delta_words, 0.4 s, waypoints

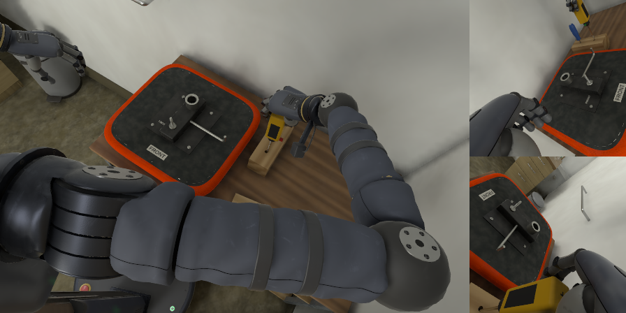R 154 633 411, 11 96 25, -81 -6 58, 36, tips 9 22 124, 24 71 125, 6 74 125, -10 43 56, -22 42 51. L -402 602 505, 10 99 4, -92 10 -37, 61, tips 15 -9 125, 21 -85 126, 4 -85 125, -12 -86 122, -27 -88 109. Base. Camera 902, 5 90 43, 100 -6 0

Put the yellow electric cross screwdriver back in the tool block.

R left 2 down 25 tipaway 1 tipleft 1 close 15t504530491i498486496m499484495r500500500l501499501 L right 0t500500500i500499500m500500500r500500500l500500500 B500500500
